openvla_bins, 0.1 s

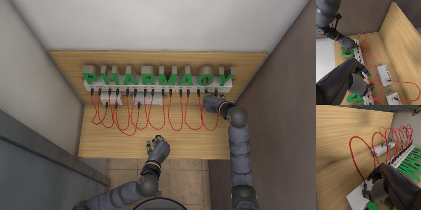R 251 -36 1083, 29 -56 78, -87 19 46, 16, tips 15 25 124, 15 68 125, 7 43 74, -10 41 66, -21 39 59. L -19 148 1014, -41 -44 80, -87 45 -20, 10, tips 15 -29 125, 16 -65 125, 6 -43 74, -10 -41 66, -21 -39 60. Base. Camera 1287, 0 -39 -92

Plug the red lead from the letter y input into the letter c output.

126 130 123 128 128 128 45 128 128 128 128 129 129 128 128 128 128 128 128 128 128 128 128 128 128 128 128 128 27 128 128 128 128 128 128 128 128 128 128 128 128 128 128 128 128 128 128
